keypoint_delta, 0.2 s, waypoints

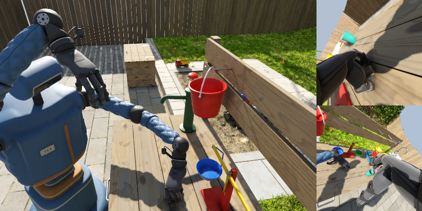R -205 301 536, 0 100 0, 81 0 -59, 96, tips 17 -13 122, 29 106 123, 6 107 125, -18 107 121. L 78 786 509, 22 96 -14, 45 3 89, 13, tips 16 -25 108, 26 -66 108, 6 -44 67, -13 -40 59. Camera 1568, 0 54 84, 100 0 0

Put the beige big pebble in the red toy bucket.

R501500500500500499500500500 L501483501493499490506500513t502496498i499506499m500500497r500499498
